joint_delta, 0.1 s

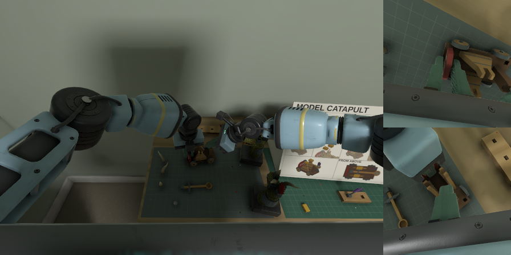R joints 85 34 -109 86 -78 26 -31, 510 -75 90, 22 61 -76, 95 -33 1, 0. L joints 91 -2 -125 58 105 -58 68, 498 9 44, -1 0 -100, 19 -98 0, 15. Torso joints 518. Base. Camera 90 -1 642, 68 0 -73, -1 -100 0

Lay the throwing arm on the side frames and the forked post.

R509511499515498504507501 L511505504514501494506507
